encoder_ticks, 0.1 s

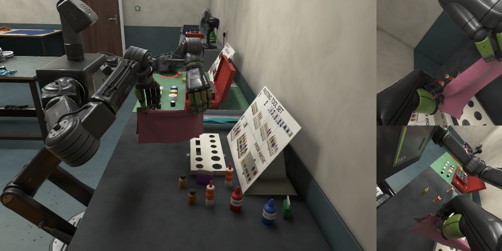R joints 89 66 -56 129 122 -80 -22, 299 -165 258, 6 -1 -100, -1 100 -1, 0, tips 15 44 122, 21 59 125, 4 57 124, -12 54 122, -27 55 109. L joints 91 -1 -63 73 85 -77 -21, 478 -160 263, 18 -1 -98, 0 100 -1, 0, tips 16 -46 121, 21 -60 124, 4 -58 124, -12 -56 122, -28 -59 109. Torso joints 357. Base. Camera 432 -1020 620, 2 90 -44, 100 -1 2
3063,2794,1408,3515,3439,1134,1801,0,15,44,122,21,59,125,4,57,124,-12,54,122,-27,55,109,3085,2034,1332,2874,3018,1170,1815,0,16,-46,121,21,-60,124,4,-58,124,-12,-56,122,-28,-59,109,357,0,0,2048

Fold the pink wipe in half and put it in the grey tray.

3062,2802,1411,3518,3444,1134,1796,0,16,50,120,21,53,123,4,55,123,-13,55,122,-27,55,109,3087,2030,1331,2874,3016,1170,1818,1,16,-48,120,21,-57,123,4,-58,124,-12,-57,122,-28,-59,109,357,25,46,2048
